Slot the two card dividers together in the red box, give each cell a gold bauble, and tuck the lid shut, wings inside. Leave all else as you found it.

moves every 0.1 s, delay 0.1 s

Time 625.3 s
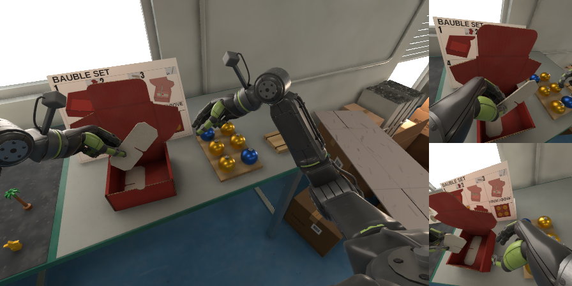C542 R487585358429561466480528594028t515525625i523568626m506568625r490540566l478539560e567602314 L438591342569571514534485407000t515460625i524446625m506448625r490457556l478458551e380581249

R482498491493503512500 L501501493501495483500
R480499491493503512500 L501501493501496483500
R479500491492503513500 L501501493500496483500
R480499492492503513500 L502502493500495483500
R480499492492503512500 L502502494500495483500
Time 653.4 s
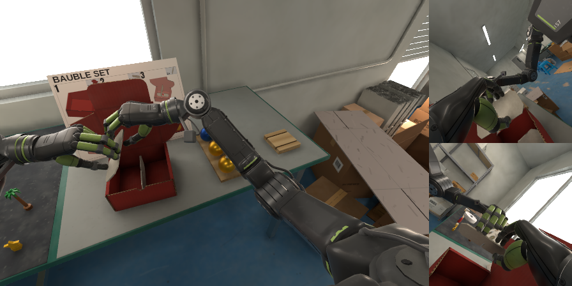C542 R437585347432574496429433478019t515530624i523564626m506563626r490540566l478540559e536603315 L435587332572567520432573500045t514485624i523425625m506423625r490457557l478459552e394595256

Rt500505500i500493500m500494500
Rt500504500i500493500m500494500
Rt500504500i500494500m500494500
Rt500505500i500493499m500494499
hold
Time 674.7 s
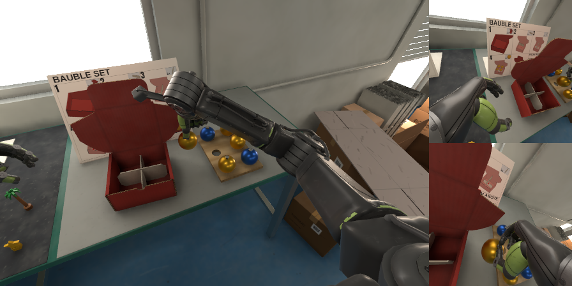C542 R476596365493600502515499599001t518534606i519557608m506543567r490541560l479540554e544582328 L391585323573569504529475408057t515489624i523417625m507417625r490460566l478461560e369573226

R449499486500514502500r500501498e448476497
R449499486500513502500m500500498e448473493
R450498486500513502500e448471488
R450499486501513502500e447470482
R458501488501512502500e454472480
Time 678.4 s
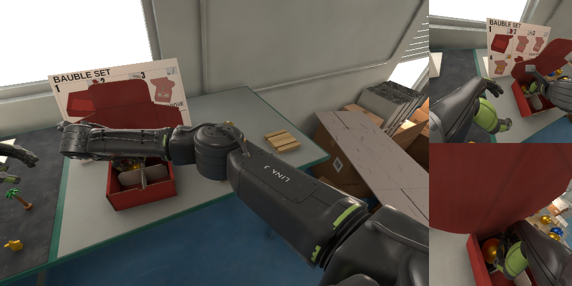C542 R433619356488599506553501585002t517534607i519558609m506544565r490542558l478541553e501567317 L391585323573568504529475408057t515489624i523417625m507417625r490460566l478461560e370573226

R502497500
R502491500t500500499i499503500m500499503r500500502l500499502
R502484499m500500506
R503473497500499500500m500500506r500497504l501498503e502482504
R507465495500498500500m500500506r500498504l501498503e507474508
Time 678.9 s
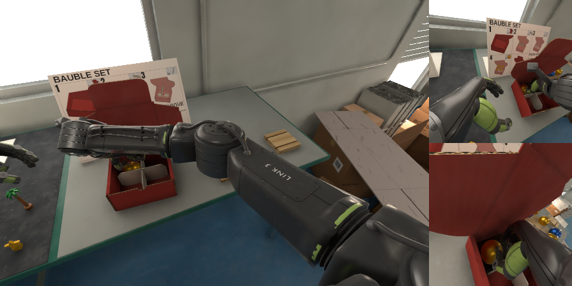C542 R433615356488599506553501585007t517530606i518562608m506543567r490542559l478540554e501566317 L391585323573568504529475408057t515489624i523417625m507417625r490460566l478461560e370573226

R522469497500494499500r500500502l501499503e524478517
R537480501500489498500m500500502r500500502l500500502e543488525
R548492504499485498500m500500502r500500502l500500502e555494526
R551499505499483497500r500500502
R551499506500483498500m500500501r500500502l500500502
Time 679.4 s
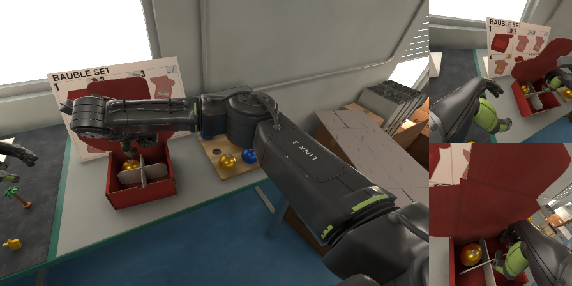C542 R447602355490599505539500592007t517531606i518563608m506543573r490540564l479539558e519556328 L392584323573568504529474408057t515489624i523417625m507417625r490460566l478461560e370573227

R550503504499484497500
R550501504499484497500
R550501505499483497500
R550502505500483497500
R551502505500484498500
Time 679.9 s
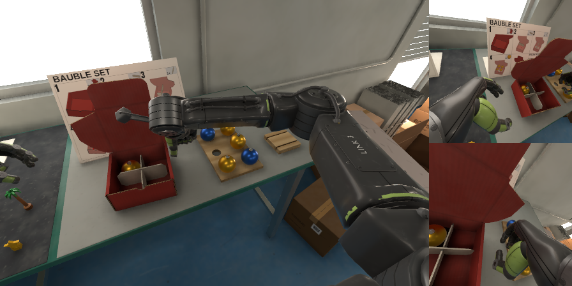C542 R474604358494600502508499600007t517531606i518563608m506543574r490540566l478539560e552557332 L391585323573568504529475408057t515489624i523417625m507417625r490460566l478461560e369573226

R551501505499484498500
R550501505499484497500
R548502505500484497500
R544504505500485498500
R531511503500491499500
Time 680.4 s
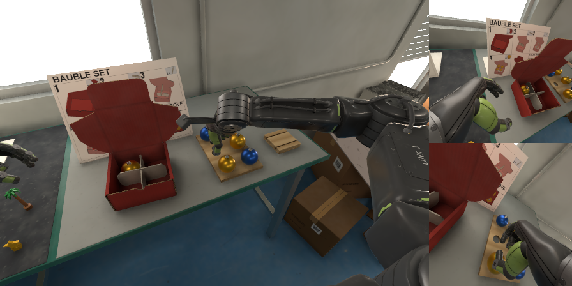C542 R500605360498600501478499597007t517531606i518563608m506543574r490540566l478539560e583557323 L391585323573568504529475408057t515489624i523417625m507417625r490460566l478461560e369573226

R517516502500496500500
R507511501
R503504500
hold
hold
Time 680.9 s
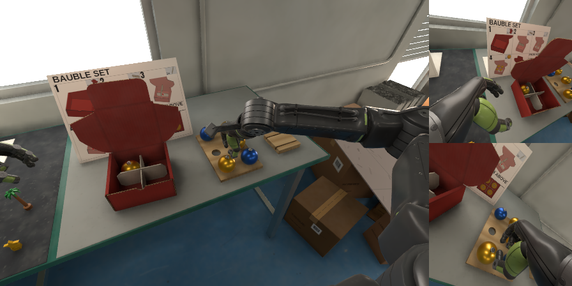C542 R510610362499600500469499595007t517531606i518563608m506543574r490540566l478539560e592559317 L391585323573569504529475408057t515489624i523417625m507417625r490460566l478461560e369573227

hold
R500499500
R500500500t500497501i499503500
R499506498500501499500
R499513497e495501503
R499515498t500499500
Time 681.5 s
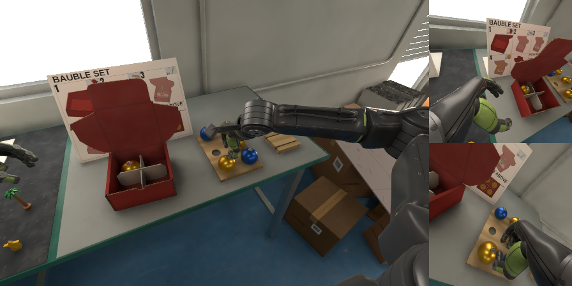C542 R509612362500600500469500595010t517529607i517565608m506543574r490540566l478539560e592560318 L391585323573569504529475408057t515489624i523417625m507417625r490460566l478461560e369573227

R500512499
R500508499
hold
hold
hold
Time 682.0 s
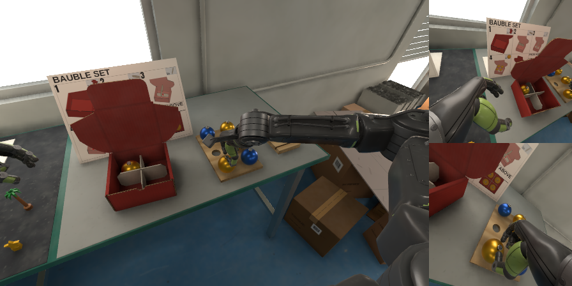C542 R509618361500600500470500595012t517528607i517566608m506543574r490540566l478539560e591561318 L391585323573569504529475408057t515489624i523417625m507417625r490460566l478461560e369573226

hold
hold
R500499499
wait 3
Rt501505500i501495500
hold
Ri501495500
Rt500502500i501495500
Ri500495500
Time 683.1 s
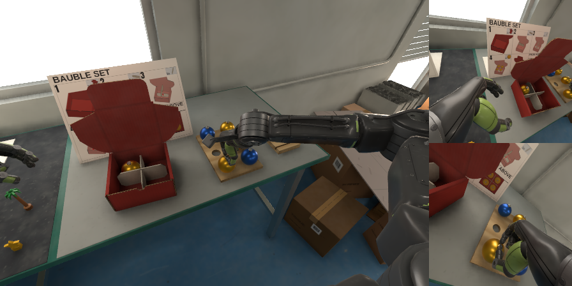C542 R509618361500600500470500595005t518532607i518561608m506543574r490540566l478539560e591561318 L391585323573569504529475408057t515489624i523417625m507417625r490460566l478461560e369573226

Rt499502500i500495500
Rt500499499i500499499
Rt500502498i500498498m500500499r500500499l501500499
Rt501503497i501497497m500500497r500500497l501500497
Rt501504498i501496498
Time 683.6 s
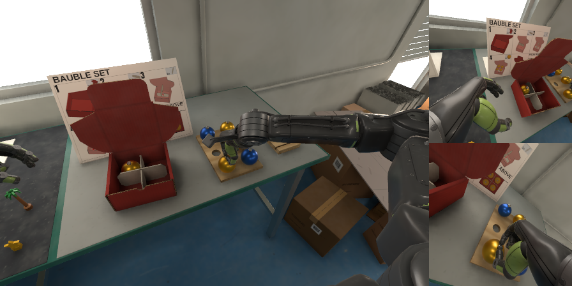C542 R509618361500600500470500595003t518533606i518557608m506543574r490540565l479539559e591561318 L391585323573569504529475408057t515489624i523417625m507417625r490460566l478461560e369573226

Rt500503499m500500497r500500497l501500497
Rm500500497r500500497l501500497
R500495499m500500497
R501488499m500500497r500500497l500500498
R501476499
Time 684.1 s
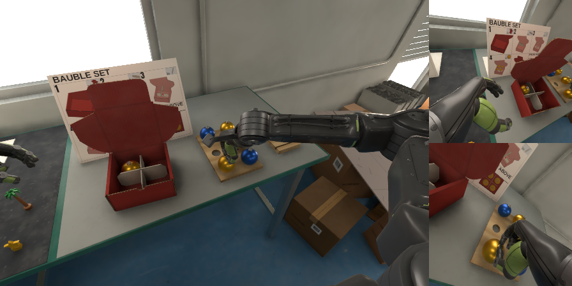C542 R509617361500600500470500595001t518534606i519557608m506543569r490540560l479539555e591561318 L391585323573569504529475408057t515489624i523417625m507417625r490460566l478461560e369573226

R501464499m500500497r500501498l500501499
R495459497499498500500
R485458495499495500500
R472468491499492501500m500501499r499501499l500501499e481487512 Le500500501
R460484487498489501500e472492516
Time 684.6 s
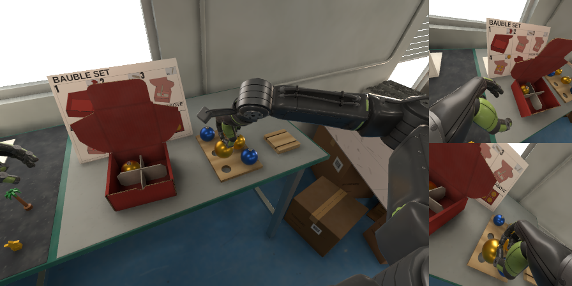C542 R504597360499600500465500594001t518534606i519557608m506544565r490541558l479540553e589555319 L391585323573569504529475408057t515489624i523417625m507417625r490460566l478461560e369573226

R453496485498487501500e468498517
R451499485498486501500e466498516
R452499484498486501500
R451498484498486502500
R451500484498486502500
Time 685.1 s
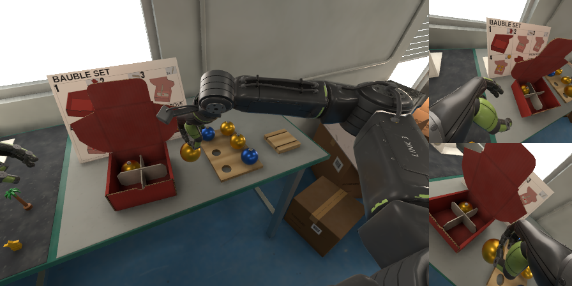C542 R478595352499600495443503582002t518534606i519557608m506544565r490542558l478541553e572552328 L391585323573569504529475408057t515489624i523417625m507417625r490460566l478461560e369573226

R452500484498486502500
R452499484498486502500
R452499484498486502500e459500504 Le500499501
R453499484498486502500e459500502
R454498485499486502500e458502500
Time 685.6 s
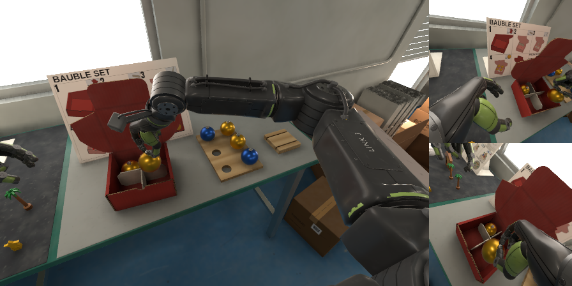C542 R451596344498600490423505563002t518534606i519557608m506544565r490542558l478541553e550554332 L391585323573569504529474408057t515489624i523417625m507417625r490460566l478461560e369573226

R461501487499489502500e464504498
R474506491499492501500
R487507495500496501500
R496504498
R501501500500500501500
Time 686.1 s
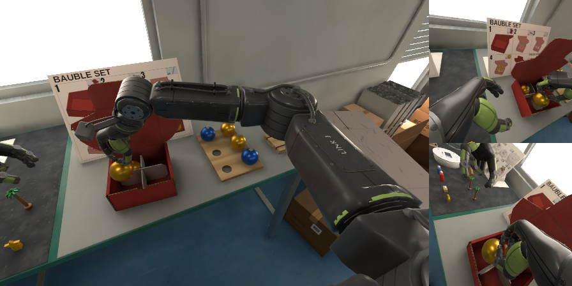C542 R436598339499599488414505551002t518534606i519557608m506544565r490542558l478541553e534556332 L391585323573568504529475408057t515489624i523417625m507417625r490460566l478461560e370573226

R502499500
hold
hold
R502509499
R503519499
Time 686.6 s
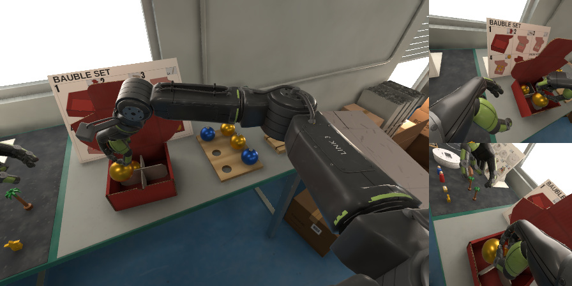C542 R436599339498599488414504551002t518534606i519557608m506544565r490542558l478541553e534556332 L391585323573568504529475408057t515489624i523417625m507417625r490460566l478461560e369573226

R503526499
R502528500
R502528500
R502525499
R501518499e500507499
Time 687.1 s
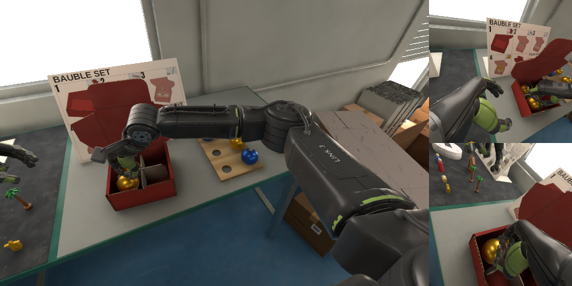C542 R436613339498599488414504550002t517534606i519557608m506544565r490542558l478541553e535564331 L391585323573568504529475408057t515489624i523417625m507417625r490460566l478461560e369573226

R501511499
R501504499
hold
hold
Rt501501500i500497499
R501498500i500499500
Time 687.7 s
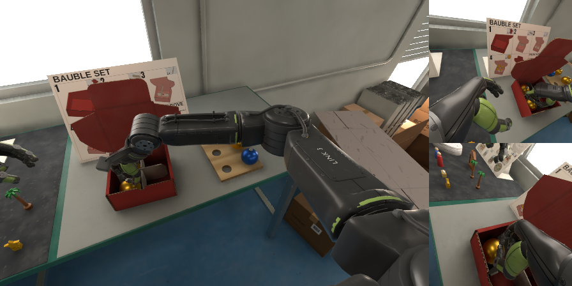C542 R436618339498599488414504551002t517534606i519557608m506544565r490542558l478541553e535566331 L391585323573568504529475408057t515489624i523417625m507417625r490460566l478461560e369573226

Rt500499500i500501500
Rt500496501i500503500
R501498499t500495500i500504499
R501497499t500496500
R501490499t500499499i500504500m500499503r500500502l500500502
